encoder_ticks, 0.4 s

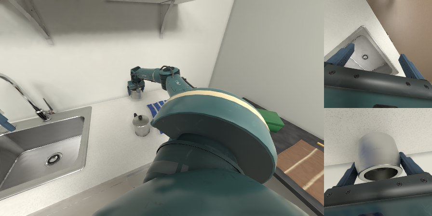R joints 80 61 -93 41 -92 53 -163, 560 -665 996, 37 -25 -90, 57 82 1, 94. L joints 113 5 -92 69 -68 98 -116, 480 -22 1234, 0 0 -100, 0 100 0, 110. Torso joints 495. Base. Head -65 39. Camera 65 -79 1434, 32 -71 -63, -91 -42 0
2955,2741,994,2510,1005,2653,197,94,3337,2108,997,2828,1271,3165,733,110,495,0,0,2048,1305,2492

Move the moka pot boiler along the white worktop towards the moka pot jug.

2958,2745,993,2518,1001,2654,203,85,3337,2111,997,2832,1271,3164,734,110,495,-7,-5,2032,1305,2492
